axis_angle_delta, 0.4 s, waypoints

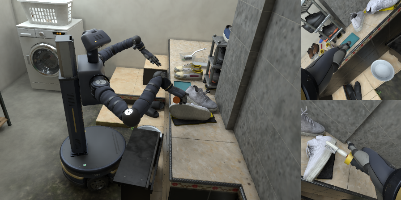R 527 -378 834, 17 -11 -98, 89 -42 20, 0, tips 66 96 78, 21 45 90, 5 41 84, -11 40 79, -29 45 71. L 490 230 836, 0 0 -100, -86 51 0, 28, tips 55 -104 75, 26 -141 100, 5 -154 102, -17 -142 101, -40 -123 85. Base. Camera -10 -1408 1564, 27 81 -53, 96 -28 6

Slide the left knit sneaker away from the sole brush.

right position: 7.5 -1.8 -0.3; rotation: -0.20 0.26 -0.95 6.8; thumb: -0.1 -0.2 0.2; index: 0.0 -0.2 -0.5; middle: 0.0 0.0 -0.3; ring: 0.0 0.0 -0.3; little: 0.0 0.0 -0.2
left position: 1.1 -9.4 0.0; rotation: -0.15 -0.14 -0.98 10.4; thumb: 0.0 0.0 0.0; index: 0.0 -0.2 -0.4; middle: 0.0 0.0 0.0; ring: 0.0 -0.2 -0.3; little: 0.0 0.0 0.0
base: 0.0 0.0 0.0
